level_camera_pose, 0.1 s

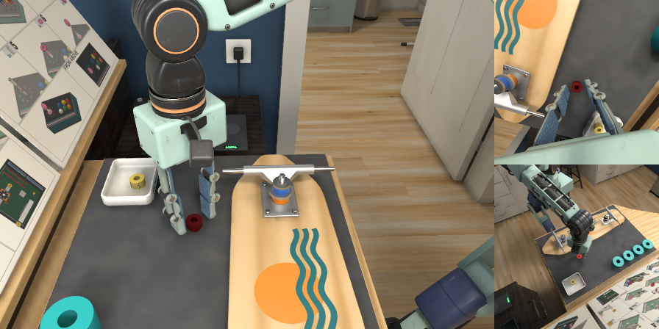R -79 419 395, 0 100 0, -79 0 -62, 39. Base. Camera 466, 0 64 77, 100 0 0
R480605349500600500421500438039 B500500500

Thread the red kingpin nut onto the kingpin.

R480606349500600500421500438039
